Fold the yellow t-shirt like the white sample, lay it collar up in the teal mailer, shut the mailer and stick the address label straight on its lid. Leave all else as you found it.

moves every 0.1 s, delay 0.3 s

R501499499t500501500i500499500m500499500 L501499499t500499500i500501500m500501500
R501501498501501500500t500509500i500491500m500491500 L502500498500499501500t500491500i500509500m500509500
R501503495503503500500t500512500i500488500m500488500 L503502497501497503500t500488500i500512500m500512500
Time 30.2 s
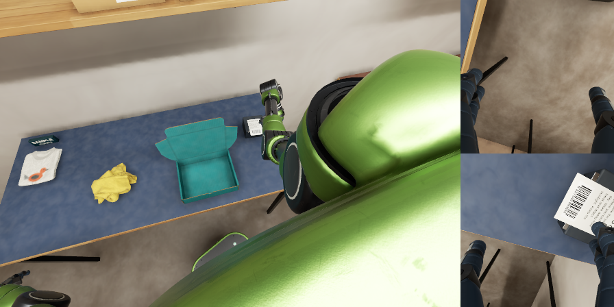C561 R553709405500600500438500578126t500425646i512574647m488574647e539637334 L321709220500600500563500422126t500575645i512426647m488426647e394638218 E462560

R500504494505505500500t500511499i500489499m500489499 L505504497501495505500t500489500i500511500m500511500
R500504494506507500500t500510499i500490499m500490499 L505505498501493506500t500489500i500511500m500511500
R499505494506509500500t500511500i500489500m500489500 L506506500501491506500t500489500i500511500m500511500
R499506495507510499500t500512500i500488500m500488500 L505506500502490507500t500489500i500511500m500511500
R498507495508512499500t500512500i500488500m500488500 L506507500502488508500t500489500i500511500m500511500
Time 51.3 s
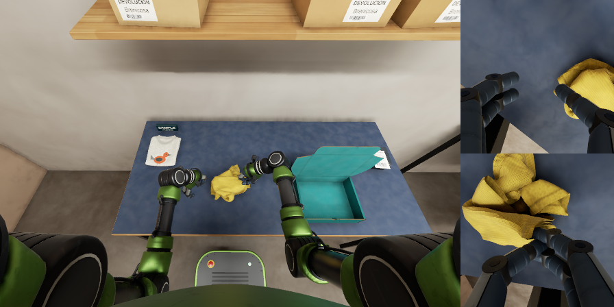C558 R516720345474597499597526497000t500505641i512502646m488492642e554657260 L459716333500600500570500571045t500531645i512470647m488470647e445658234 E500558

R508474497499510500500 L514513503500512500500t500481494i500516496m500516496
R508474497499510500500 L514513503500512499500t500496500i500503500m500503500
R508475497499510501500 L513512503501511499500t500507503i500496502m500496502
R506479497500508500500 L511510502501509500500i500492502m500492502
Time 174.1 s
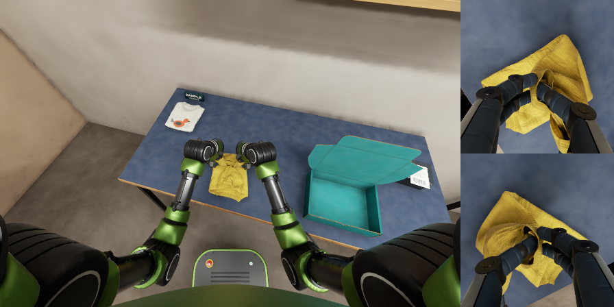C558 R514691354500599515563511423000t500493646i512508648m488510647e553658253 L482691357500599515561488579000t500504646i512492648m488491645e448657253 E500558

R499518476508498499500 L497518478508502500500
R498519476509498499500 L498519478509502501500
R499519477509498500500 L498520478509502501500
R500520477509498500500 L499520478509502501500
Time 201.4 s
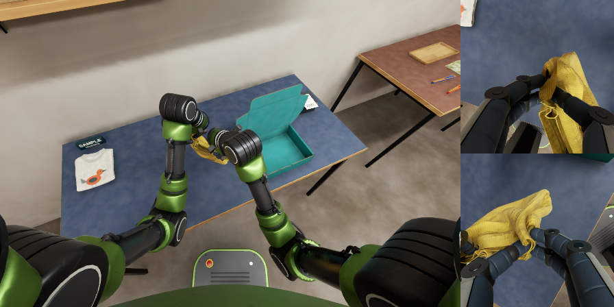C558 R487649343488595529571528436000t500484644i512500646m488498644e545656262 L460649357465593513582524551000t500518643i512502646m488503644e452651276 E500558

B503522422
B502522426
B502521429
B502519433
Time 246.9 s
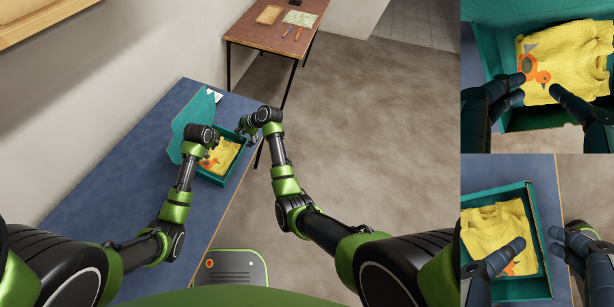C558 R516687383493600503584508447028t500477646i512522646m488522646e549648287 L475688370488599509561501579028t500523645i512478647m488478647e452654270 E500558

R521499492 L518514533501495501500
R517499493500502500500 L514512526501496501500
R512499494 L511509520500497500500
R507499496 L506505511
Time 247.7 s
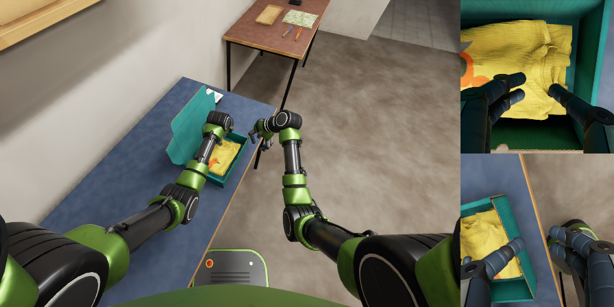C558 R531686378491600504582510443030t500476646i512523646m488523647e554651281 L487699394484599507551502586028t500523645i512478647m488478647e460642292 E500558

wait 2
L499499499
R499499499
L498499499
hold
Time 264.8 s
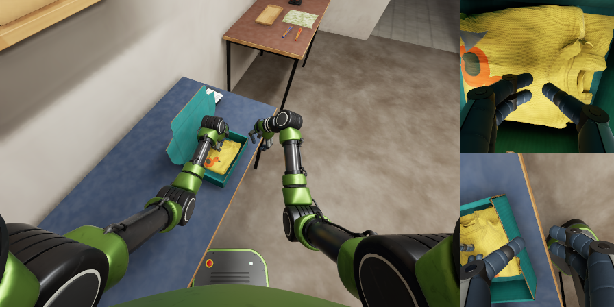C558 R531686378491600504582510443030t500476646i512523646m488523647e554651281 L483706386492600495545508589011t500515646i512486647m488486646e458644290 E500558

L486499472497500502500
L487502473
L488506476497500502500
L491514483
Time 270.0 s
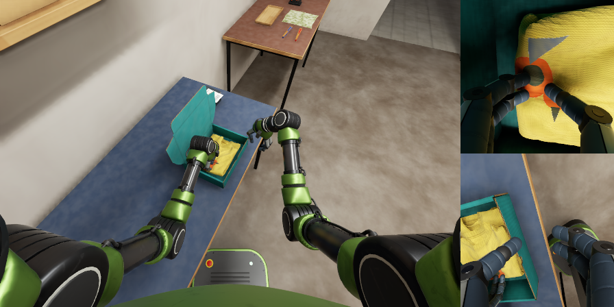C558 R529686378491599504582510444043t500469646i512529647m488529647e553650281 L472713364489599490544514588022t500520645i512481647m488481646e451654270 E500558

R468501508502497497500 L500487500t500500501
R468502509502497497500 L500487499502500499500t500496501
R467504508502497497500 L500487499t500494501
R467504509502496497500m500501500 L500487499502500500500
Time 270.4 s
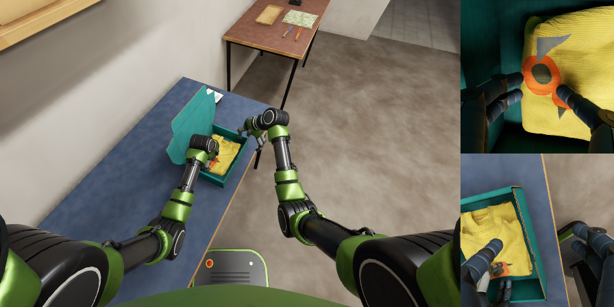C558 R519687381494600505584508446087t500447646i512552647m488551647e550649284 L473710364489599491544513589041t500533645i512475647m488475646e451654269 E500558

R467505508502496497500 L500487499502500500500
R468505509502496496500 L500487499502500500500
R469507509502496496500 L500487498503500500500
R469509508502496497500 L499487497503500500500
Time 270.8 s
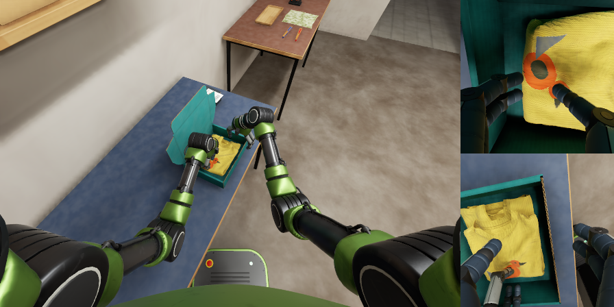C558 R508688384497600507586506450089t500446646i512553647m488552647e545647288 L473706364490599493544511589035t500527646i512475647m488475646e451654268 E500558

R471513508502497498500 L498488494504500500500
R472516508502498498500 L496489491504500500500
R475519507502498497500 L495490488504501500500
R477521506502498497500 L494490486504501499500
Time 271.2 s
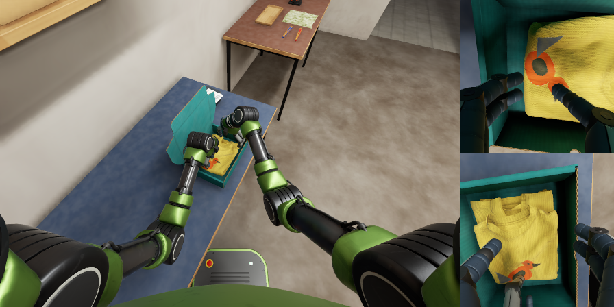C558 R496691388501600509589503454089t500446646i512553647m488553647e540643292 L473701364490599496544508589035t500527646i512475647m488475646e451655266 E500558

R482525504502498498500 L494492485504500499500
R488528502502498498500 L494493486504500500500
R495528500 L495495489
R499526500 L497497491501500500500
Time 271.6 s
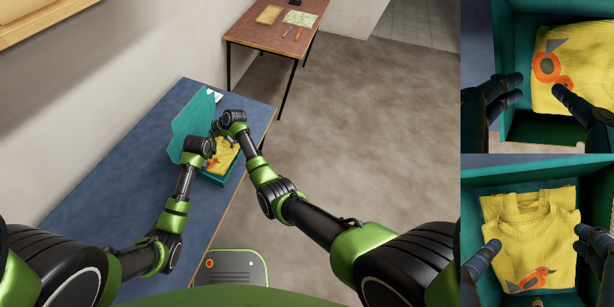C558 R488698391505599511590501456090t500446646i512553647m488553647e535640296 L471698360491600502545503589035t500527646i512475647m488475646e450656261 E500558

R500521499 L498498494
R500516499
R500509499
hold
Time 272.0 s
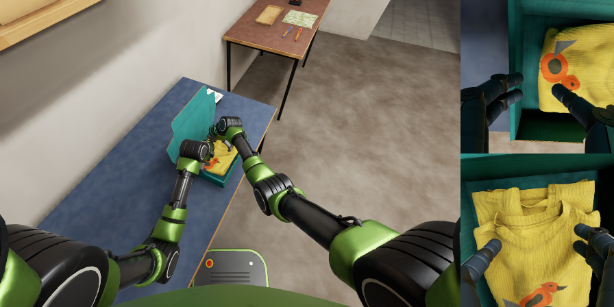C558 R485709391506599512591500458090t500446646i512553647m488553647e532637299 L469696356491599505545500589035t500527646i512475647m488475646e448657255 E500558

R501500499
hold
hold
hold
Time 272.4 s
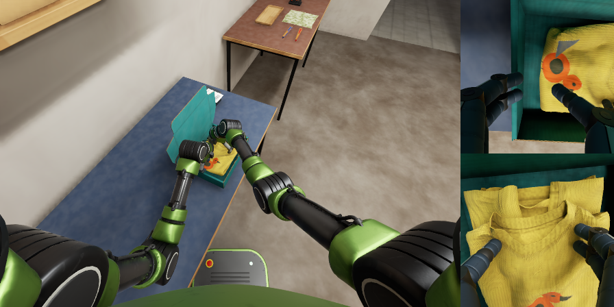C558 R485712391506599513591500458090t500446646i512553647m488553647e532636299 L469696356491599504545500589035t500527646i512475647m488475646e448657255 E500558

hold
R501499499 L501499499
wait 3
R501501499500500501500
R501503499501500502500
hold
hold
R500499499
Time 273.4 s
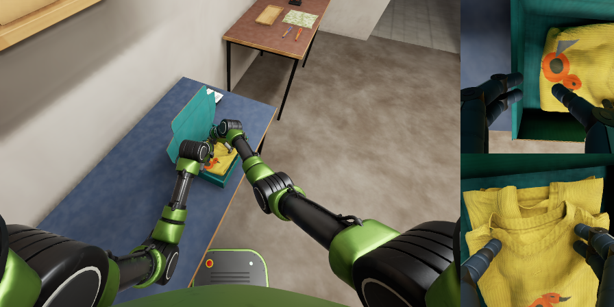C558 R486712391505599513591500458090t500446646i512553647m488553647e532636299 L469696356491599504545500589035t500527646i512475647m488475646e448657255 E500558

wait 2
R501500500499500498500
R501500501499500497500
R502500502499500497500
R502500502
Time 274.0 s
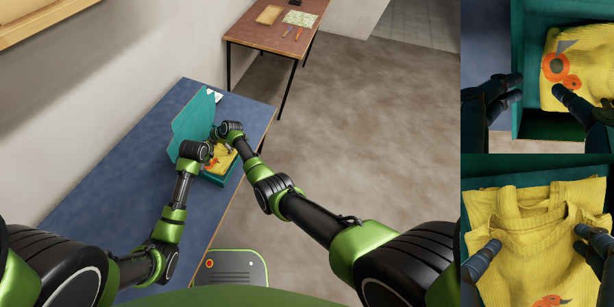C558 R486713391505599513591501458090t500446646i512553647m488553647e532637299 L469696356491599504545500589035t500527646i512475647m488475646e448657255 E500558

R503499504
R503499504
R503499505
R503499504
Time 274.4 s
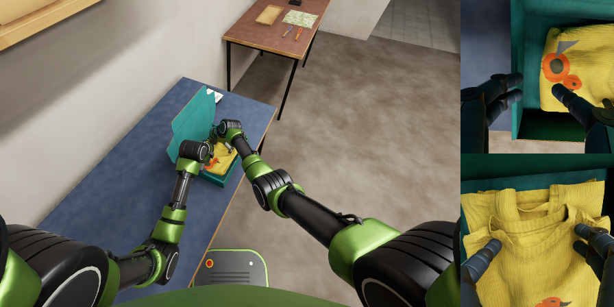C558 R486713392507599512591498458090t500446646i512553647m488553647e531635301 L469696356491599504545500589035t500527646i512475647m488475646e448657255 E500558

R503499504
R503499504
R503499503
R503499502
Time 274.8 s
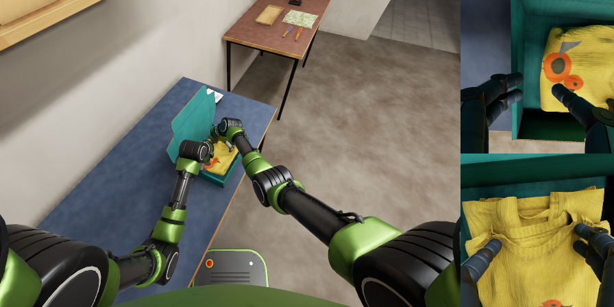C558 R487713394507599512591498458090t500446646i512553647m488553647e531633303 L469696356491599504545500589035t500527646i512475647m488475646e448657255 E500558

R502499501
hold
Rt500500499
hold
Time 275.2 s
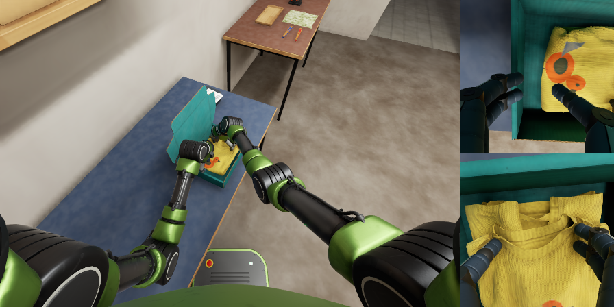C558 R488713396507599512591498458090t500446646i512553647m488553647e531632305 L469696356491599504545500589035t500527646i512475647m488475646e448657255 E500558

hold
hold
hold
hold
Rt500500501
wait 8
Rt500500499
hold
hold
hold
hold
Rt500500501
hold
hold
R501499500
R502500502
R503500503
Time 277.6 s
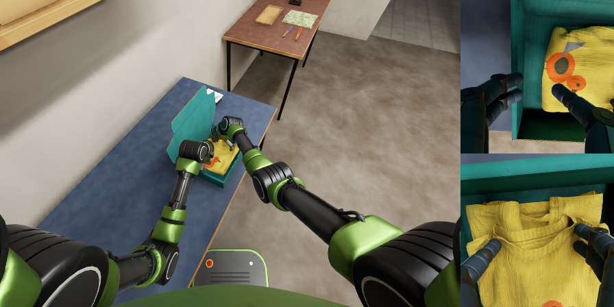C558 R488713396507599512591498458090t500446646i512553647m488553647e531631305 L469696356491599504545500589035t500527646i512475647m488475646e448657255 E500558

R503499504
R503499503
R503499504
R503499504
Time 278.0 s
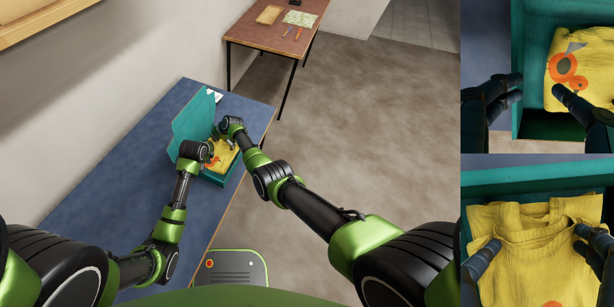C558 R488714397508599512591498458090t500446646i512553647m488553647e531630306 L469696356491599504545500589035t500527646i512475647m488475646e448657255 E500558

R503499505t500500499
R504499504
R504499504
R503498503
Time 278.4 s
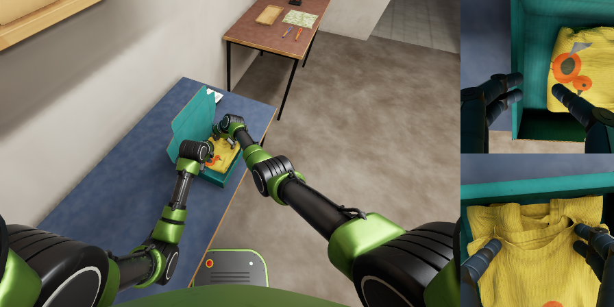C558 R489714399507599512591498458090t500446646i512553647m488553647e530628309 L469696356491599504545500589035t500527646i512475647m488475646e448657255 E500558

R502499501
hold
hold
Rt500500501
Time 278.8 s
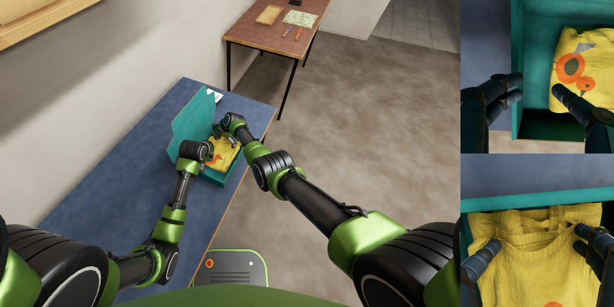C558 R490714401507599512591498458090t500446645i512553647m488553647e530625311 L469696356491599504545500589035t500527646i512475647m488475646e448657255 E500558

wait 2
Rt500501500 L502501502t500498500i500501500m500501500
L505502506501500499500t500495499i500503500m500502500
L507505511502500498500t500496500i500504500m500503500
L509507515502500497500t500497499i500502499m500501500
L510509516503500496500t500495498i500504499m500504499
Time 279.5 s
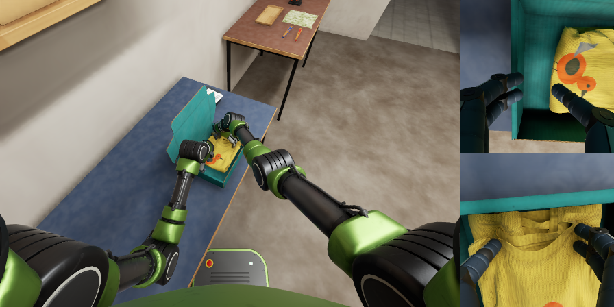C558 R490714401507599512591498458090t500446646i512553647m488553647e530624312 L469696356491599504545500589034t500526646i512475647m488475646e448657255 E500558

L510511516503500495500t500499500i500501500m500501500
L507515511503501495500t500497500i500503500m500502500
L505518507504501495500t500495499i500505499m500504499
L503521503504500496500t500502501i500499501m500500501
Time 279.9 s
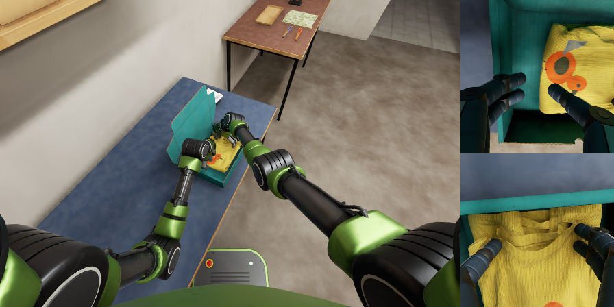C558 R490714401507599512591498458089t500446646i512553647m488553647e530624312 L472699361494600506545497589026t500521645i512479646m488478646e449657258 E500558

L502522500503500497500i500498501m500499501
L501522499503500498500
Rt500499500 L500522499502500498500
L500518499502500498500
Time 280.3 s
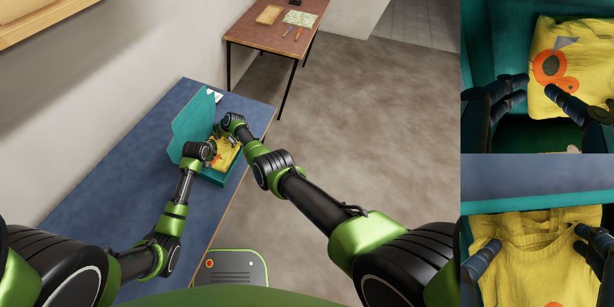C558 R490714401507599512591498458089t500446646i512553647m488553647e530624312 L474705365500599511545491589020t500518644i512482646m488480646e449657258 E500558

L500514499
L501508499
hold
hold
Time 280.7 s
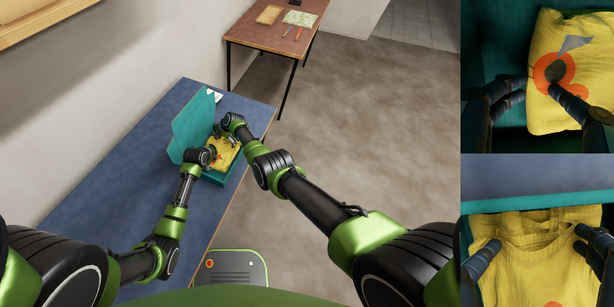C558 R490714401507599512591498458090t500446646i512553647m488553647e530624312 L474713365502599513545487588025t500522646i512480647m488479647e448657257 E500558

hold
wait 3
L500501499497500502500
L501501500494500503500t500499500i500501500m500501500
Rt500501500 L501501501494500503500t500493498i500505499m500505499
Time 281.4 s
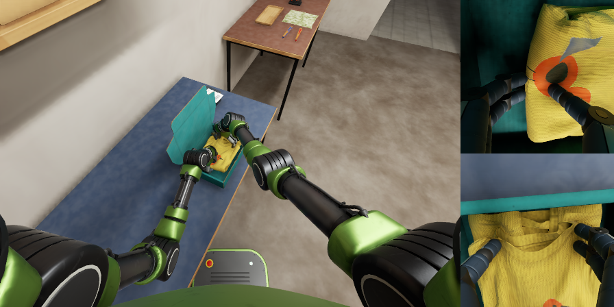C558 R490714401507599512591498458090t500446646i512553647m488553647e530624312 L474715365503599514545486588025t500522646i512480647m488479647e448657257 E500558

L502501501t500488496i500509497m500509497
L501501501t500485494i500512496m500512496
L501500501t500488496i500510497m500510497
L501499501i500507498
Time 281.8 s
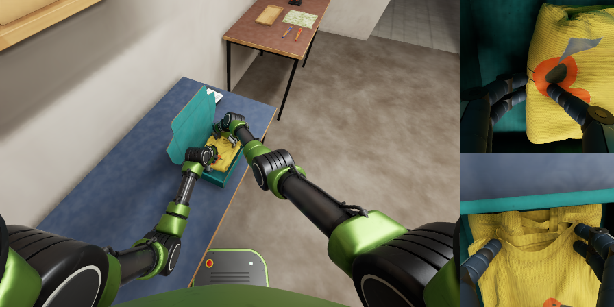C558 R490714401507599512591498458090t500446646i512553647m488553647e530624312 L475715365500600508545493589020t500519645i512482646m488482646e449656260 E500558

L501499502t500494499i500506499m500505499
L502500502t500494498m500505499
L502500502t500493497i500507498m500506498
Lm500507498
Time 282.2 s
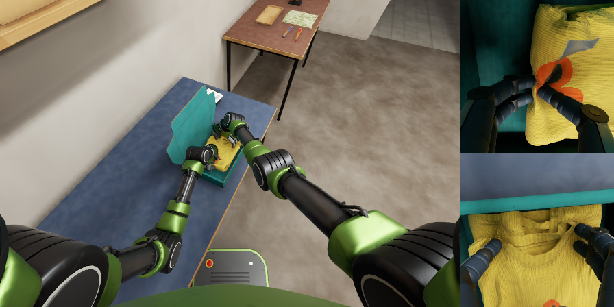C558 R490714401507599512591498458089t500446646i512553647m488553647e530624312 L475716366500600507545493589002t500509642i512490644m488490644e449656261 E500558

hold
Lt500493497
hold
Li500508498
Lt500492497
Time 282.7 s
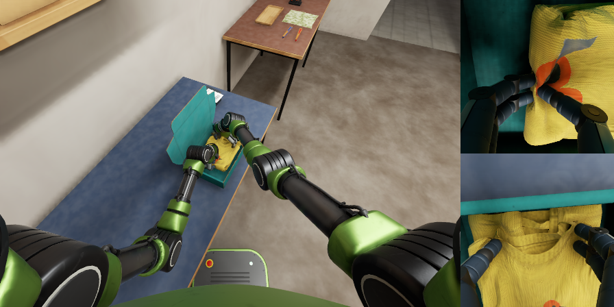C558 R490714401507599512591498458089t500446646i512553647m488553647e530624312 L475716367500600508545493589001t500509642i512490645m488491644e449656262 E500558

hold
Li500508497
Lt500491497m500507498
hold
hold
Lt500491496i500509497m500508497
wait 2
Lt500490496
hold
R501498499
R501496499 Li500510496m500509497
R501492499
R501489498
R500487498
R500486498
R500484498 L500499499
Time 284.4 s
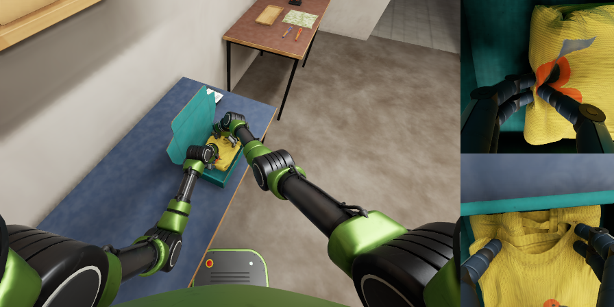C558 R490713401507599512591498458089t500446646i512553647m488553647e530625311 L475716367500600508545493589001t500508643i512490646m488491645e450656262 E500558

R501484498500500501500
R501484497 L500498499498500501500
R503484496501500502500 L499497498497500502500
R504484495501500503500 L499495497496500502500
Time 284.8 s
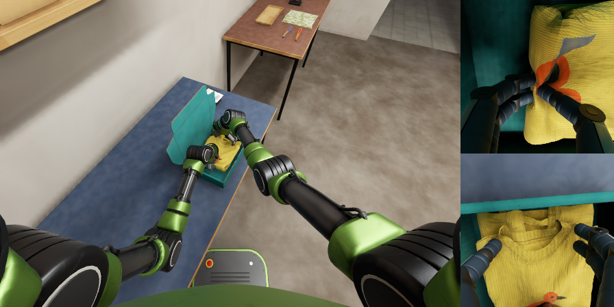C558 R490708401507599512591498458089t500446646i512553647m488553647e531628309 L475715367500600508545493589001t500508643i512490646m488491646e449656262 E500558

R505486493502500503500 L498495495496500502500
R504486493501499503500 L498496494496500502500
R504488493 L498497494495500502500
R504489494500500502500 L498498494495500502500
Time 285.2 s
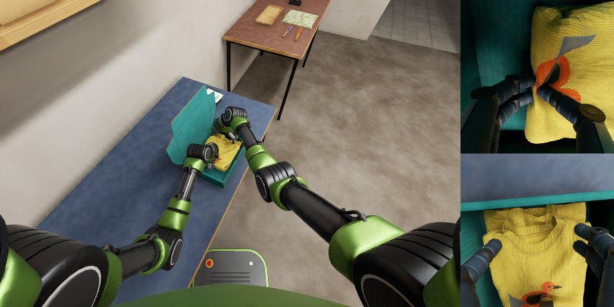C558 R491703400505599513591501458089t500446646i512553647m488553647e533632305 L475715366498600504545497589000t500508643i512490646m488491646e450656263 E500558

R504490494500500502500 L498498495495500503500
R505490494499500502500 L498499495496500503500
R505490493499500502500 L498498494496500503500
R505489493 L498499493496500502500
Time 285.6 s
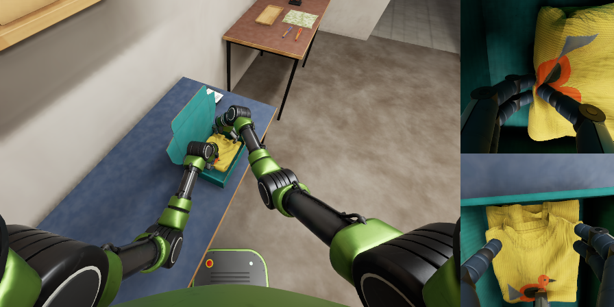C558 R492698398502599514591504459089t500446646i512553647m488553647e535636302 L474714364496600499545503589000t500508643i512490646m488491646e450655264 E500558

R505490493499500501500 L498499493495500502500
R504491494499500501500 L498499494496500502500
R504493495 L498499495497500501500
R503495496500500501500 L499499496498500501500
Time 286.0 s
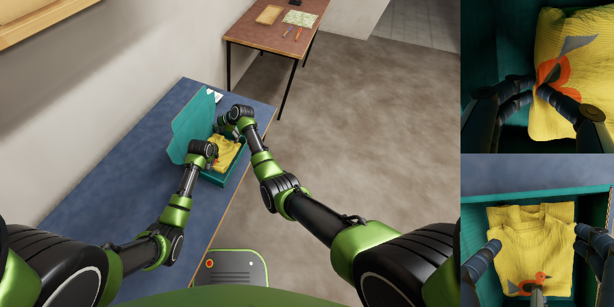C558 R493695396500599513591506458089t500446646i512553647m488553647e537638299 L473714362493600493545509589000t500508643i512490646m488491646e450655265 E500558

hold
hold
hold
L500500499
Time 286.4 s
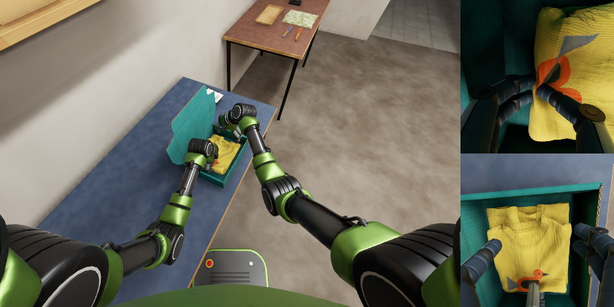C558 R495693395499599512591506458089t500446646i512553647m488553647e538639298 L472713361491599489545513588000t500508643i512490646m488491646e451655266 E500558

R500499499
Lt500491496i500509496m500508496
Lt500498498i500503498m500502498
Lt500507501i500495500m500494500
Lt500512502i500491501m500490501
Lt500512502i500490501m500490501
Lt500507502i500494501m500495501
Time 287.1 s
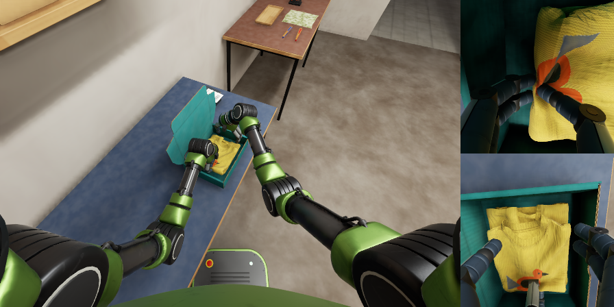C558 R495692394498599512591507458089t500446646i512553647m488553647e538639298 L472714360491599489545514588002t500509643i512490646m488490645e451655266 E500558

Lt500502501i500498500
hold
hold
L500498499
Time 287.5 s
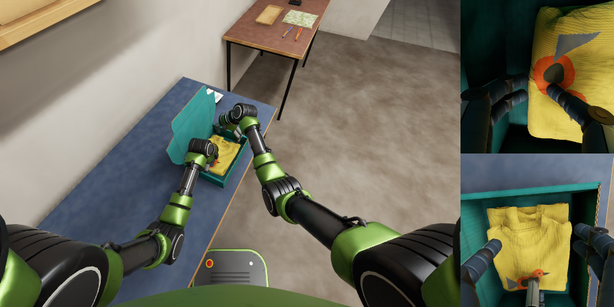C558 R495692394498599512591507458089t500446646i512553647m488553647e538639298 L472714360491599489545514588022t500520646i512481647m488481647e451655266 E500558

hold
L500497500499500501500
L501496500498500501500
L501494501498500501500
L501493500498500501500t500504500i500496500m500496500
L500490500
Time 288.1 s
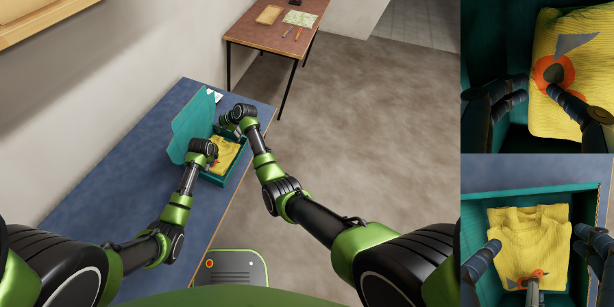C558 R495692394498599512591507458089t500446646i512553647m488553647e538639298 L472713360491599488545515588022t500520646i512481647m488481647e451655267 E500558

L500486499
L500481498501500500500
L500476497502500499500
L502471497503500500500
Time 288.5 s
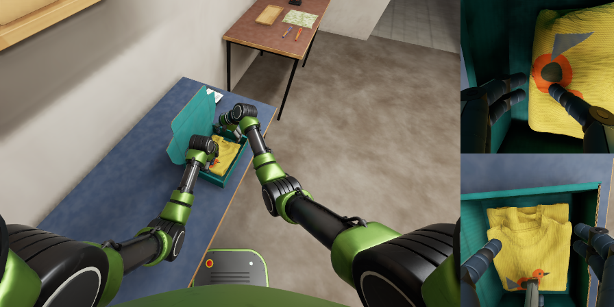C558 R495692394498599512591507458089t500446646i512553647m488553647e538639298 L472710361490598486544517588028t500523646i512478647m488478647e451654268 E500558

L504467498
L506465498
L507466498
L507471498
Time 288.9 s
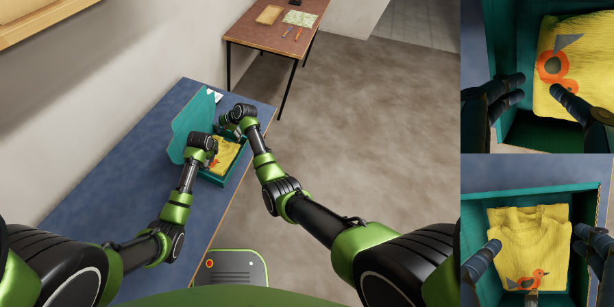C558 R495692394498599512591507458089t500446646i512553647m488553647e538639298 L473702360490599489545515588030t500524646i512477647m488477647e451654267 E500558

L507478497
L505488497500500500500
hold
hold
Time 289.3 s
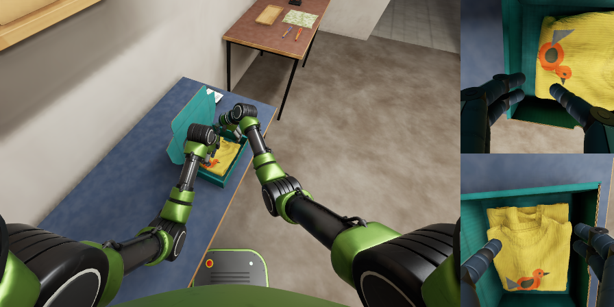C558 R495692394498599512591507458089t500446646i512553647m488553647e538639298 L475691360490599489545514588030t500524646i512477647m488477647e452654269 E500558

hold
R502497498502499500500t500507500i500494500m500494500 L500499499501502500500t500506500i500493500m500494500
R503494497504497501500t500512500i500489500m500489500 L500497498502505500500t500510500i500490500m500490500
R505491495506495501500t500512500i500489500m500489500 L499496497503509501500i500491500
R507488494507494501500t500512500i500489500m500489500 L499495496504512501500
